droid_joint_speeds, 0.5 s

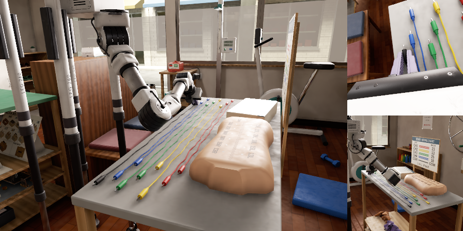R joints 36 49 -111 132 -141 57 9, 448 392 795, 0 74 -67, 100 0 0, 10. Torso joints 648. Base. Camera 847 -860 1130, -37 88 -30, 92 38 -3

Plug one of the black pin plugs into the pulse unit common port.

[-0.43, 0.35, 0.64, 0.09, 0.54, 0.65, 0.13, 1.00, 0.000, 0.000, 0.000, 0.000]
